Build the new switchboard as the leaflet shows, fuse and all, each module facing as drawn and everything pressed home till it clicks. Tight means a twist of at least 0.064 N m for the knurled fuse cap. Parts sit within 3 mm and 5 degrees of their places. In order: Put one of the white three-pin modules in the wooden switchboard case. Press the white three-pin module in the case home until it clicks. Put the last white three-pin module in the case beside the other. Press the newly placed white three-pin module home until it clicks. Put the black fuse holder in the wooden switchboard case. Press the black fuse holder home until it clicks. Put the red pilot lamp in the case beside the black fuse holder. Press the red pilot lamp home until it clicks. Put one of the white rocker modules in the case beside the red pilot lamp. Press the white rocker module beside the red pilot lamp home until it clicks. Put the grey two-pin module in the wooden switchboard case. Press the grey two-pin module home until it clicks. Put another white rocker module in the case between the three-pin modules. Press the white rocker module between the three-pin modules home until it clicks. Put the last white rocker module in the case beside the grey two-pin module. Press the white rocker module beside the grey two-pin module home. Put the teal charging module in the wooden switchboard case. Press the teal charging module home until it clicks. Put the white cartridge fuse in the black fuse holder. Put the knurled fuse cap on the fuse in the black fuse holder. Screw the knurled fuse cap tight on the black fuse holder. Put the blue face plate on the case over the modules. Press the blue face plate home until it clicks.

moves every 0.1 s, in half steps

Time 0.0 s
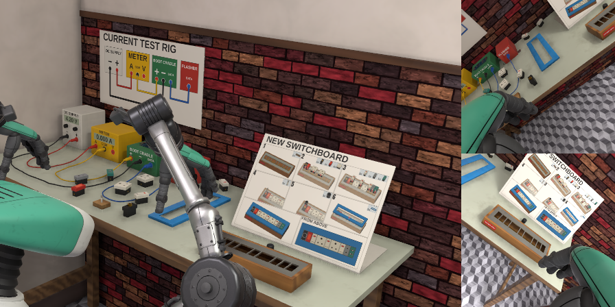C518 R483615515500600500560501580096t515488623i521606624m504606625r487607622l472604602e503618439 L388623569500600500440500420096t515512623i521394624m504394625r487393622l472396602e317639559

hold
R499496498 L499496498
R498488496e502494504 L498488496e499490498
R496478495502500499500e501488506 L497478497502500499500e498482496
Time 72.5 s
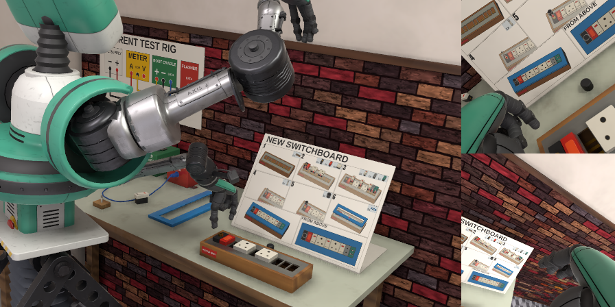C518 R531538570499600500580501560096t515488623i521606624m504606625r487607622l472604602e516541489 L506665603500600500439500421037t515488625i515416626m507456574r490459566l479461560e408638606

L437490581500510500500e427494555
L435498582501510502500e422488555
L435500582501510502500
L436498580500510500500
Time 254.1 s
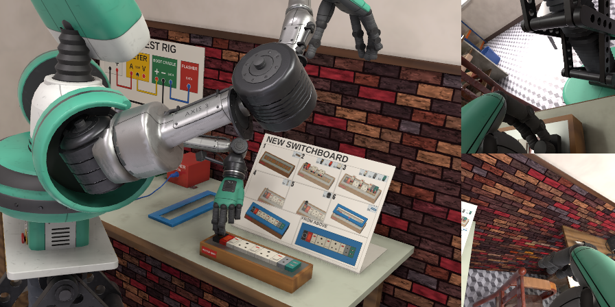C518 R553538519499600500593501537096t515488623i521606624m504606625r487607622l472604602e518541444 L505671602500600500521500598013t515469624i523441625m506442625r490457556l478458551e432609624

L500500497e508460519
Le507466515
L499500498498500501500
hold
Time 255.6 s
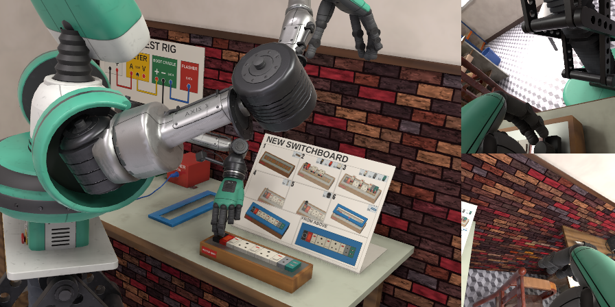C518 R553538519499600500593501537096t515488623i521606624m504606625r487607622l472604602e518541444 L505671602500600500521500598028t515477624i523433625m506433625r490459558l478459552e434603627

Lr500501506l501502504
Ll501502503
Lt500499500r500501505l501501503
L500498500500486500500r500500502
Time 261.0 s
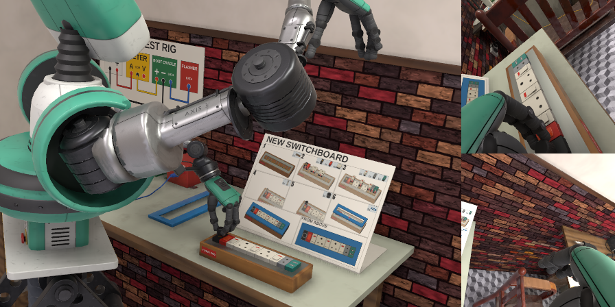C518 R553538519499600500593501537096t515488623i521606624m504606625r487607622l472604602e518541444 L506671603500600501422500563013t515469624i523440626m506442625r490459557l478459551e411592633

L500498497499592498500
L500498497500600500500
L500498497500606500500
L502498499500608500500e594520472
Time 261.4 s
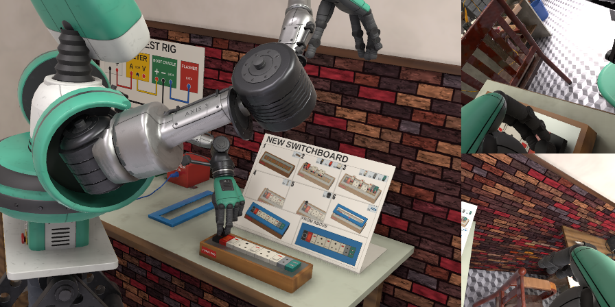C518 R553538519500600500593501537096t515488623i521606624m504606625r487607622l472604602e518541444 L505671602501600500483500599012t515469624i523440626m505442625r490458556l478458551e425597631

L500498497500608500500
L500498497501610502500
L500498497501610502500e588494462
L500498497501608502500
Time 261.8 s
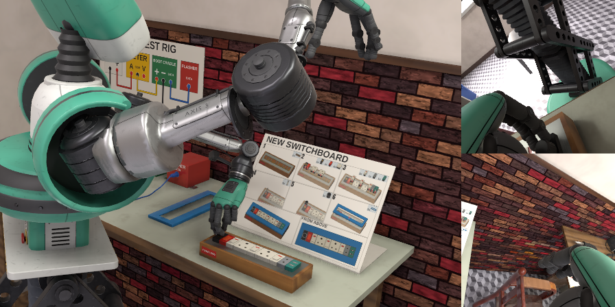C518 R553538519499600500593501537096t515488623i521606624m504606625r487607622l472604602e518541444 L505671602501600498559501581012t516469624i523440626m505442625r490458556l478458551e444598624

L499498498503606500500t499485496i499509497m500504498
L499498498503578500500
L500498497503540500500
L502498499503514500500
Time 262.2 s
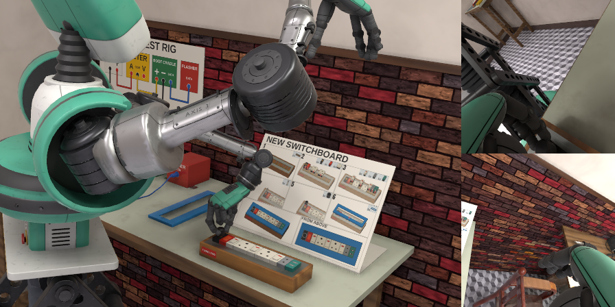C518 R553538519499600500593501537096t515488623i521606624m504606625r487607622l472604602e518541444 L505671602500600499593501537012t515469624i524440626m506442625r490458556l478458551e452598620

hold
hold
hold
Lt500492497i499506498m500504498
Lt500499500i500501500m500501500
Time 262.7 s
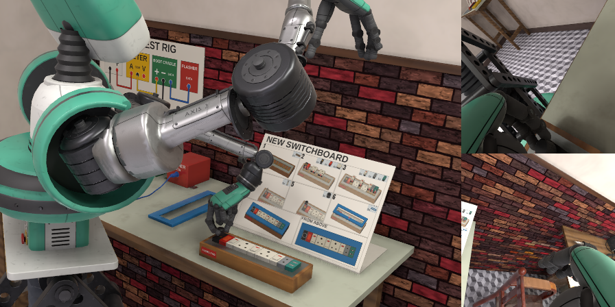C518 R553538519499600500593501537096t515488623i521606624m504606625r487607622l472604602e518541444 L505671602500600499593500536013t515469624i525440626m506441625r490458556l478458551e453598619

Lt500501500i500499500m500499500
Lt500501500i500499500m500498500
L500500500t500502500i499498500m500498500
Lt500503500i499498500m500498500e503492500
Lt500507500i500492499m500493500r500501502l500501502
Lt500505500i500493499m500492500r500501504l500501503
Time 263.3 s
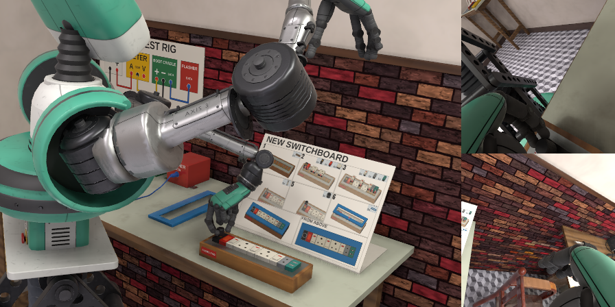C518 R553538519499600500593501537096t515488623i521606624m504606625r487607622l472604602e518541444 L506671602500600500593500536022t515473625i524435626m506437626r490458557l478458551e453596619

Lr500501503l501502506
Li499499500m501498500r500501506l500501504
Ll500500503
Lr500501504l500500502
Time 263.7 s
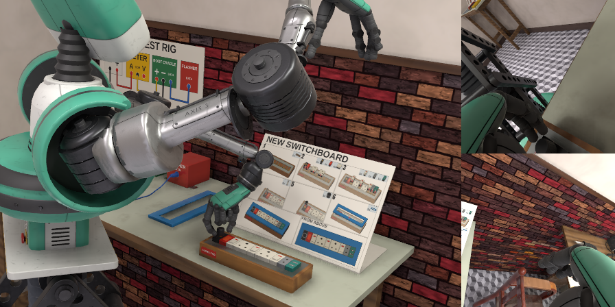C518 R553538519499600500593501537096t515488623i521606624m504606625r487607622l472604602e518541444 L505671602500600500593500536030t515476625i524431625m506431626r490460563l478460557e453597619

L500498500500490500500r500500502
L500498500500464500500r500500502
L500500500500436500500l501500501
L498500501500414500500
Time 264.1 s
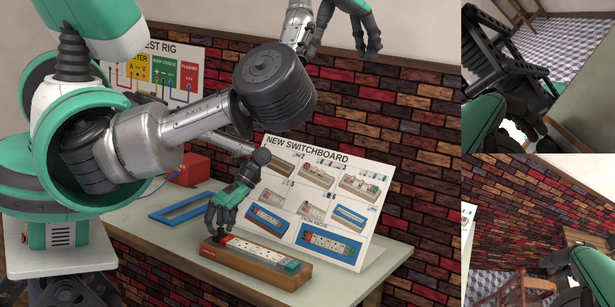C518 R553538519499600500593501537096t515488623i521606624m504606625r487607622l472604602e518541444 L505671602500600500581500558030t515476625i523431625m507431626r490460566l478460558e450598621

L498498501500400500500
L500498503500394500500l500501501e426496539
L501498502499392498500
L500498500499392498500
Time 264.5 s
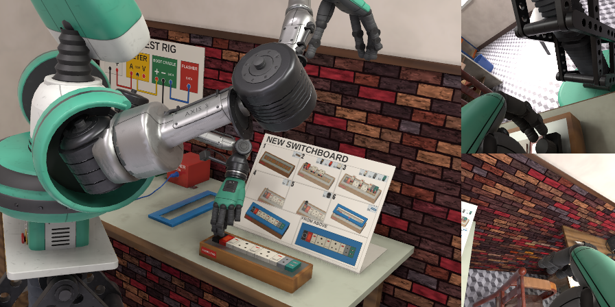C518 R553538519499600500593501537096t515488623i521606624m504606625r487607622l472604602e518541444 L506671602500600501528500596030t515476625i523431625m507431626r490460566l479461559e435598628

L500498500499392498500
L498500501499392498500e411472525
L497500500499396498500
L499498498499408498500
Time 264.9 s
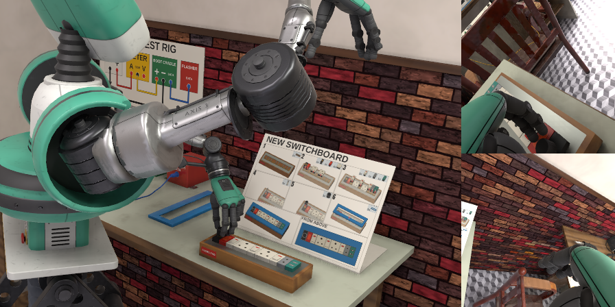C518 R553538519499600500593501537096t515488623i521606624m504606625r487607622l472604602e518541444 L506671603500600500443499582030t515476625i523431625m507431626r490460566l479461559e417593633

L499498498500420500500
L499500498502428499500
L499500498500432497500
L499500498499434498500
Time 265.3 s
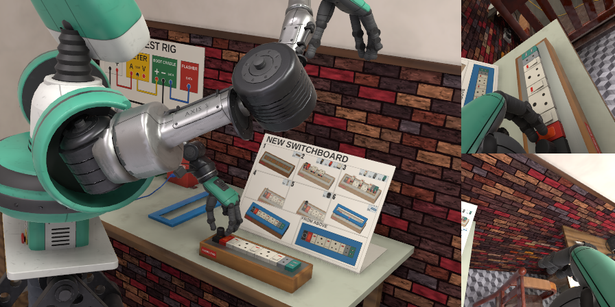C518 R553538519499600500593501537096t515488623i521606624m504606625r487607622l472604602e518541444 L505671603500600501408500540030t515476625i523431625m507431626r490460566l479461559e409589634

L499498498500434500500
L500498500501428502500
L501500502502422499500
L503500500502414499500
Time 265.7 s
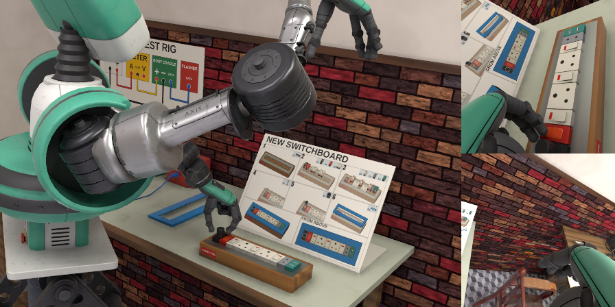C518 R553538519499600500593501537096t515488623i521606624m504606625r487607622l472604602e518541444 L505671603500600500401500488030t515476625i523431625m507431626r490460566l479461559e408592633

L500498500502404499500
L500498500503394500500
L500500500501392502500
L500502500501392502500
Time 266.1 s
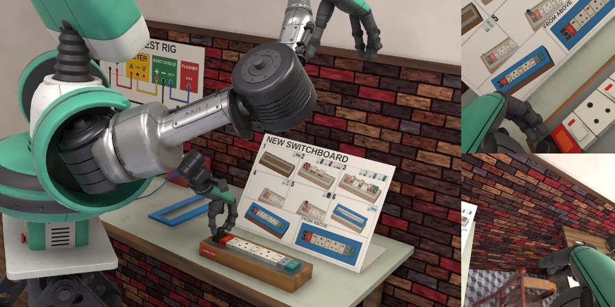C518 R553538519499600500593501537096t515488623i521606624m504606625r487607622l472604602e518541444 L505671603501600500435500424030t515476625i523431625m507431626r490460566l479461559e417603629

L500502500501392502500e582560454
L497500497503404503500
L497498497501430504500
L497500497501458504500
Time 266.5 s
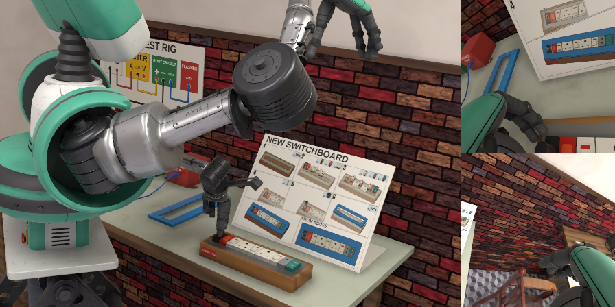C518 R553538519499600500593501537096t515488623i521606624m504606625r487607622l472604602e518541444 L505671603501600500497500400030t515476625i523431625m507431626r490460566l479461559e431614621

L499502498500482503500
hold
hold
hold
L499498498t500494500i500505500m500506500
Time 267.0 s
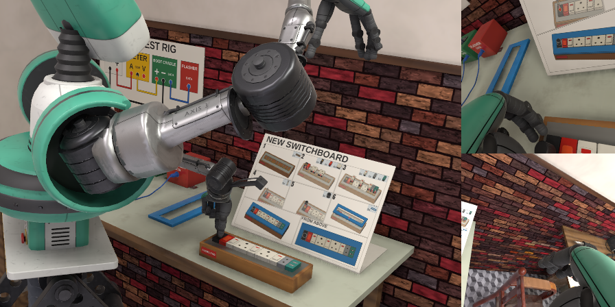C518 R553538519499600500593501537096t515488623i521606624m504606625r487607622l472604602e518541444 L505671602500600500505500400030t515476625i523431625m507431626r490460566l479461559e433615620

L496498498
Lt500494500i500505500m500506500
Lt500495500i500505500m500506500
L500500500t500495500i500505500m500506500
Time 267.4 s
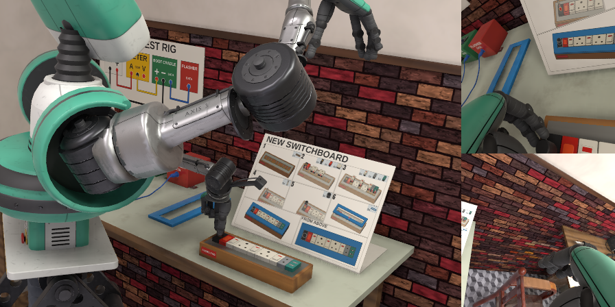C518 R553538519499600500593501537096t515488623i521606624m504606625r487607622l472604602e518541444 L505671602500600500505500400017t515470625i523437625m507439626r490460566l479461559e432615620

Lt500500499i500505500m500506500
Lt501496499i500502500m500502499
L500500500500504500500t501489497i499504498m499504497r500500498l500500499
L500500500500526500500t502483495i499506497m499506496r500500497l501500497
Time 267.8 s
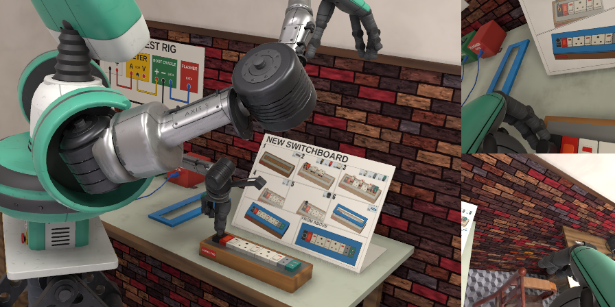C518 R553538519499600500593501537096t515488623i521606624m504606625r487607622l472604602e518541444 L505671602500600500501500400013t515469624i524439625m506442625r490460565l478461559e432615620

L500500500500554500500t502482494i499507497m499507496r500500497
L500498500500582500500t502483495r500500497l501499497e448454541
L501498502500600500500m500506498r500500497
L501498502499606498500t501484495i498508498r500500497l500500498
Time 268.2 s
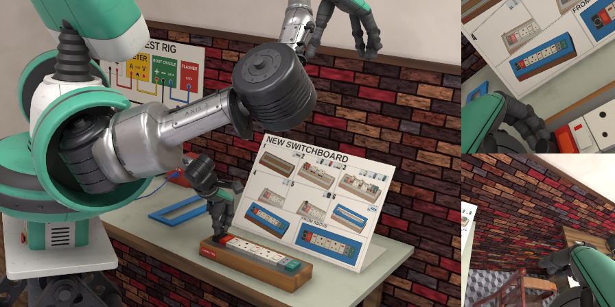C518 R553538519499600500593501537096t515488623i521606624m504606625r487607622l472604602e518541444 L505671602499600501451500413012t515468624i524439625m506442625r490460562l479460555e422607627

L501498502499608498500r500500497l500500498
L502498499499608498500
L502500499497606500500r500499497l500499498
L502500499497594500500e473448515
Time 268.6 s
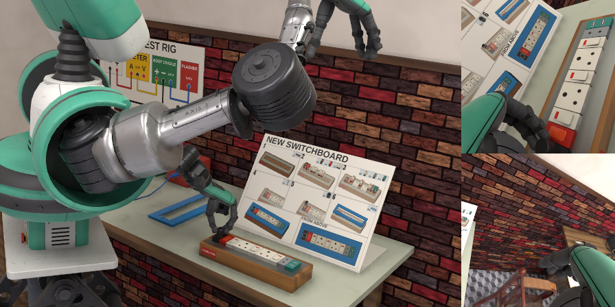C518 R553538519499600500593501537096t515488623i521606624m504606625r487607622l472604602e518541444 L505671603499600501402499483012t515468624i523439626m506442625r490459558l479460553e409595633

L500500497496582498500e495452512
L500500497496574498500m500507497r499499499l500499499e508460509
L500498497499568498500
L500498497500564500500
